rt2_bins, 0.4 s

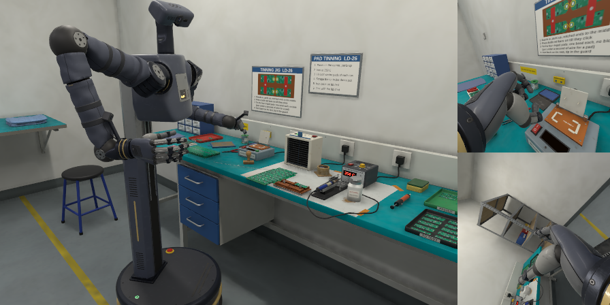R 278 -478 360, 79 59 15, 60 -80 -2, 96, tips 15 -12 123, 21 106 124, 4 106 125, -13 107 122, -28 104 102. L 289 555 167, 41 58 -70, 38 -81 -45, 14, tips 17 -26 106, 18 -68 107, 6 -44 74, -10 -40 66, -21 -39 60. Base. Camera 632 -1345 579, -22 94 -28, 97 23 -1

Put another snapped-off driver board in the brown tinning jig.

0 128 128 128 128 128 128 0 128 128 128 128 128 128 128 128 128 128 128 128 128 128 128 57 181 122 120 142 170 216 128 128 128 128 128 128 128 128 128 128 128 128 128 128 128 128 128 128
